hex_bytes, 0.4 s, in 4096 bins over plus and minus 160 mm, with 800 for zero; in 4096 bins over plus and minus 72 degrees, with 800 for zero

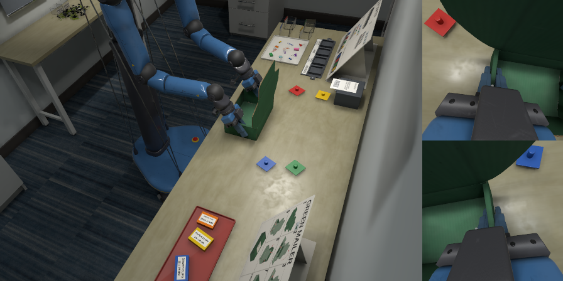R 57 1070 1034, 53 81 -27, -42 -3 -91, 13. L 155 1048 1236, 53 81 -27, -44 -1 -90, 13. Base. Camera 1923, -6 73 68, 100 8 0

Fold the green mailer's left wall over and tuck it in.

800800800800800800EE28047F1808820802815EDD800800800
